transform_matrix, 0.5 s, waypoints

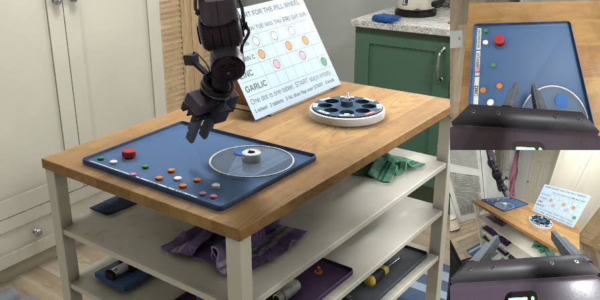R 356 -198 184, 9 97 -23, 96 -2 28, 110. L 196 560 74, 35 37 -86, 71 -71 -1, 26. Base. Camera -1182 374 564, 93 9 -36, 8 -100 -4
right matrix: -0.264 0.961 0.087 0.356 0.247 -0.019 0.969 -0.198 0.932 0.278 -0.232 0.184; gripper: 0.110
left matrix: 0.610 0.709 0.355 0.196 0.607 -0.705 0.366 0.560 0.510 -0.008 -0.860 0.074; gripper: 0.026
base: 0.000 0.000 0.000

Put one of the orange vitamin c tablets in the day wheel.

right matrix: -0.262 0.961 0.086 0.357 0.248 -0.019 0.969 -0.198 0.933 0.275 -0.233 0.184
left matrix: 0.456 0.836 0.305 0.151 0.694 -0.548 0.466 0.615 0.557 -0.001 -0.831 0.058
